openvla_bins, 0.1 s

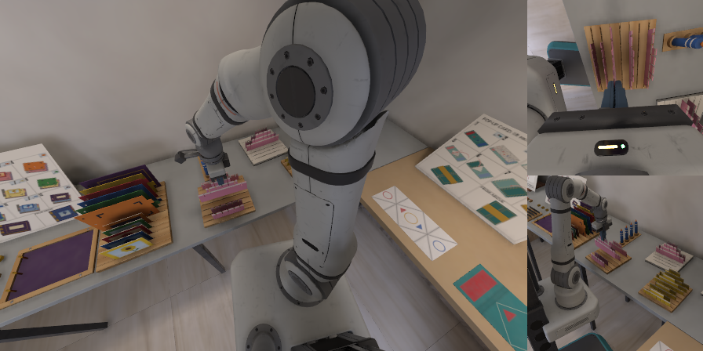R -154 19 627, -1 61 80, -35 -75 57, 1. Camera 1482, 0 -61 -79

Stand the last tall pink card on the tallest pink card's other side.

136 113 135 128 128 126 1
